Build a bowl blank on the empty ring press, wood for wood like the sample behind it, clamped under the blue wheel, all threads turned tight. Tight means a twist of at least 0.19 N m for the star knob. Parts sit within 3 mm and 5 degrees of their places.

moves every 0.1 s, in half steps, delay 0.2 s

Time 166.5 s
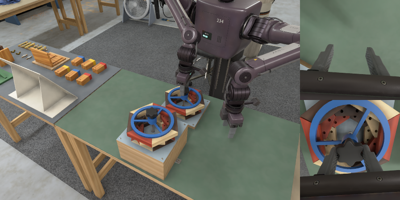C541 R537674461500600501443501418045e515566523 L577683402500600500505500400060e644590417

R499502496498614501500e480526497
R499502496498614501500
R498502494498614501500
R496502495498614501500
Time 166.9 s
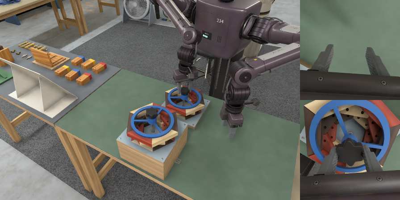C541 R537674461500600501401501489045e509573523 L577684402500600500505500400060e645590417

R496502495498614501500e492516496
R496502495500614503500
R495502496500614503500
R495502496500612503500e495518494
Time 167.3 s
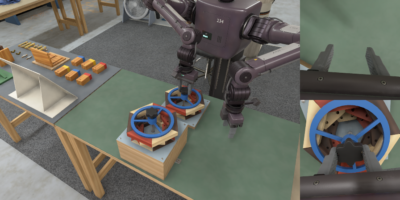C541 R537674461501600501427501568045e504579523 L577683402500600500505500400060e645590417

R495502496500612503500e503500498
R495502496500614503500e506494498
R494502499501614502500e508490497
R494502499501614502500e505496496
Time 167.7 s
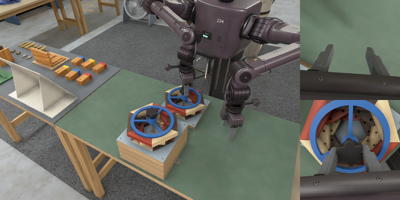C541 R537675461501600500502500600045e502582523 L577684401500600500505500400060e644590417

R494502499501614502500e505498496
R496502501501614502500e505500496
R496502501501614502500e508494497
R496502501503608500500
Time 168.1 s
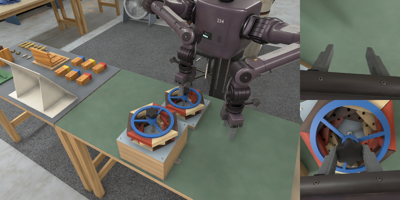C541 R537675461501600499577500564045e502582523 L577684401500600500505500400060e644590417

R497502502502582499500e499508496
R498502501500552500500
R498502501500528500500
R497502502500516500490
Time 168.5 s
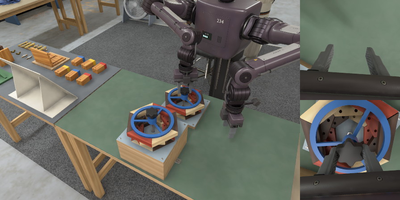C541 R537675461500600500600500495045e502583522 L577684401500600500505500400060e645590417

R498502504500508500490
R498502504500506500490
hold
hold
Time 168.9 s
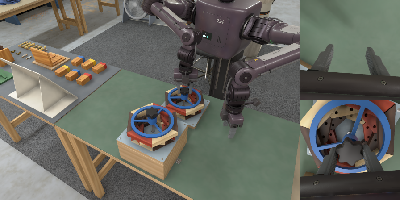C541 R537675460500600500599500486046e502584522 L577684401500600500505500400060e645590417

hold
hold
hold
R498502504500506500518
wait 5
R502498503
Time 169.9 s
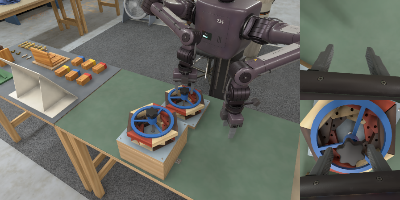C541 R536675460500600500599500484064e502584522 L577684401500600500505500400060e645590417

R502492503
R500480503e508480504
R500466503e514462509
R493456510500500500506e510456517
